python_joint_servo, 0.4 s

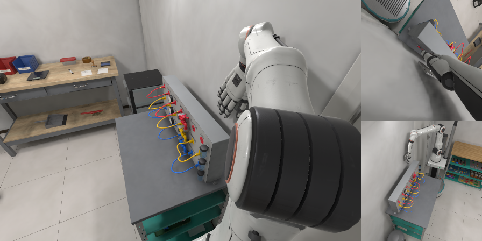R joints 39 -3 96 -21 67 -143, 475 -412 431, 21 -83 -51, 32 55 -77, 42, tips 79 147 106, 38 204 137, 6 218 145, -25 206 139, -57 174 121. Torso joints 566. Base. Head -23 38. Camera 20 121 795, 72 -31 -62, -40 -92 0
arm.servo_j([0.678, -0.052, 1.680, -0.360, 1.174, -2.491])
arm.gripper.move(0.042)
arm.move_thumb(0.079, 0.147, 0.106)
arm.move_index(0.038, 0.204, 0.137)
arm.move_middle(0.006, 0.218, 0.145)
arm.move_ring(-0.025, 0.206, 0.139)
arm.move_little(-0.057, 0.174, 0.121)
torso.move(0.566)
base.move(0.000, 0.000, 0.000)
head.move(-0.409, 0.672)

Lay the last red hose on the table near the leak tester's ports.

arm.servo_j([0.550, 0.149, 1.649, -0.569, 1.091, -2.207])
arm.move_index(0.038, 0.204, 0.138)
arm.move_middle(0.006, 0.217, 0.145)
